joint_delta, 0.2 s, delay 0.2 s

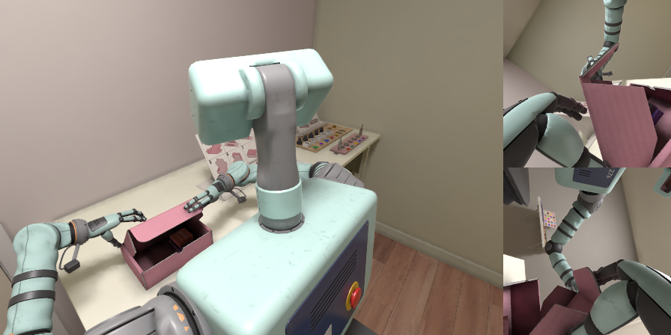R joints 40 62 -38 111 -44 52 47, 437 -92 152, 35 77 -54, -48 64 60, 81, tips 13 -8 104, 18 90 104, 3 90 105. L joints 44 32 -13 91 128 -91 -38, 512 83 128, 10 -56 -82, 11 83 -55, 81, tips 14 6 104, 18 -90 104, 3 -89 105. Torso joints 219. Base. Camera -116 245 632, 60 -65 -47, -73 -68 0

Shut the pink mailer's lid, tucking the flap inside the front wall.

R491496511497491513492500t500497499i501497501 L530415515401448473271500t499503499i500500500m500500500 B500500500
